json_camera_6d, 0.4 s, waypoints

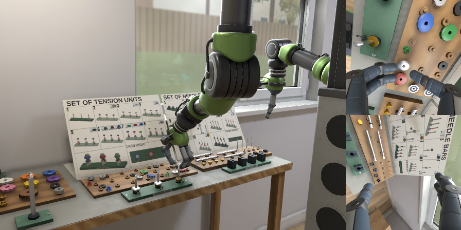R 355 -58 1242, -29 58 76, -39 -80 46, 126, tips 0 -75 146, 12 74 147, -12 74 147. L 11 188 1087, -5 98 21, -72 -18 67, 23, tips 0 20 130, 12 -20 131, -12 -20 131. Base. Camera 423, 2 -98 -19
{"right": {"position": [0.355, -0.058, 1.242], "rotation": [-0.874, 0.157, -0.459, -0.387, -0.797, 0.464], "gripper": 0.126, "thumb": [0.000, -0.075, 0.146], "index": [0.012, 0.074, 0.147], "middle": [-0.012, 0.074, 0.147]}, "left": {"position": [0.011, 0.188, 1.087], "rotation": [-0.689, 0.122, -0.715, -0.723, -0.181, 0.666], "gripper": 0.023, "thumb": [0.000, 0.020, 0.130], "index": [0.012, -0.020, 0.131], "middle": [-0.012, -0.020, 0.131]}, "base": [0.000, 0.000, 0.000]}

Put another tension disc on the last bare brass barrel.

{"right": {"position": [0.355, -0.058, 1.242], "rotation": [-0.874, 0.156, -0.459, -0.386, -0.797, 0.464], "gripper": 0.126, "thumb": [0.000, -0.075, 0.146], "index": [0.012, 0.074, 0.147], "middle": [-0.012, 0.074, 0.147]}, "left": {"position": [0.010, 0.211, 1.090], "rotation": [-0.690, 0.126, -0.713, -0.723, -0.182, 0.667], "gripper": 0.023, "thumb": [0.000, 0.020, 0.130], "index": [0.012, -0.020, 0.131], "middle": [-0.012, -0.020, 0.130]}, "base": [0.000, 0.000, 0.000]}
